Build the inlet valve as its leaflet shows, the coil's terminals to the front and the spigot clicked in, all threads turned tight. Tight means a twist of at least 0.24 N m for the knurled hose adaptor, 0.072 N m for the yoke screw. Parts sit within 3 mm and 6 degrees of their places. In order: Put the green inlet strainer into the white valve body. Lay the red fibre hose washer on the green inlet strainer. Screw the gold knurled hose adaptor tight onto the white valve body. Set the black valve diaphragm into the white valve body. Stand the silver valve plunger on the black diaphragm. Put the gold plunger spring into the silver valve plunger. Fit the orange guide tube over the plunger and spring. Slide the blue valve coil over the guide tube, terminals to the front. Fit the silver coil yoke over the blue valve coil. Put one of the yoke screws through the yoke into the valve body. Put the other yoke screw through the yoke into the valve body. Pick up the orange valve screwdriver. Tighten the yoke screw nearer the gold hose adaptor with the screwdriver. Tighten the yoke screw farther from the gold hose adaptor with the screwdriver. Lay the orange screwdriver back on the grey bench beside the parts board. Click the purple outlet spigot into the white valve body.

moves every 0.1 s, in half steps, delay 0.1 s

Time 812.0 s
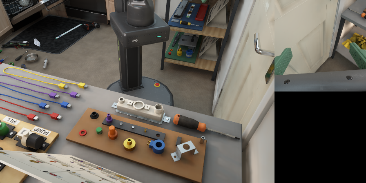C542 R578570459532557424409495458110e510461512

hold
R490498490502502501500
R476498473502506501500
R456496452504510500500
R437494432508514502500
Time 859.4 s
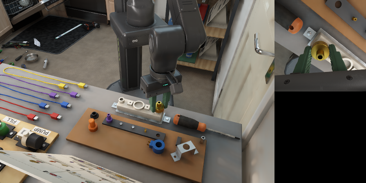C542 R516621360500600500408500461033e519501431

R502498501500500500510
hold
hold
hold
hold
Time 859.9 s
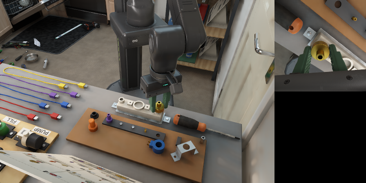C542 R516621360500600500408500461042e519501430

hold
R501498503500474500500
R501498503500430500500
R499498502500400500500
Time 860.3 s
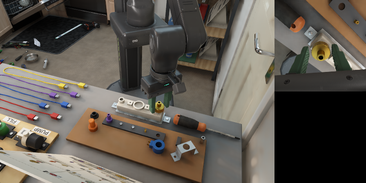C542 R516621360500600500420500440043e519501430

R499498502500390500500
R499500502500390500500
R501500503500390500500
R501498503500390500500
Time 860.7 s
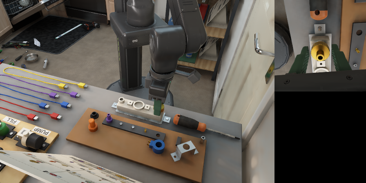C542 R516621360500600500490500401043e519501430

R501498503501390498500
R499498502501390498500
R499498502500390500500
R499498502498388499500
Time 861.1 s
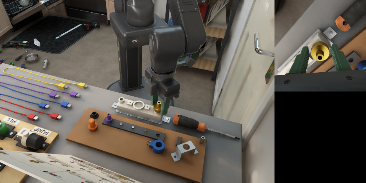C542 R516621360500600501566501425043e519501430

R501498503500388500500
R499498502500390500500
R502498501500390500500
R499498502500390500500
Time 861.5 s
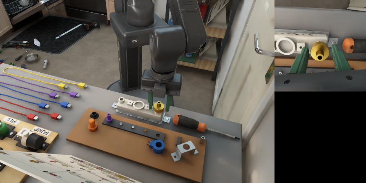C542 R516621360500600501600500499043e519501430

R501498503500390500500
R499498502500390500500
R500498500500390500500
R499500502500390500500
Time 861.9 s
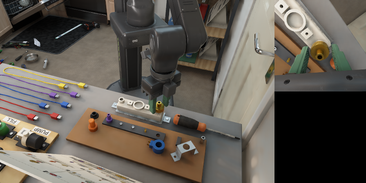C542 R516621360500600501568500573043e519501430

R501500503498390499500
R501498503498388499500
R501496503500388500500
R499498502500414500500
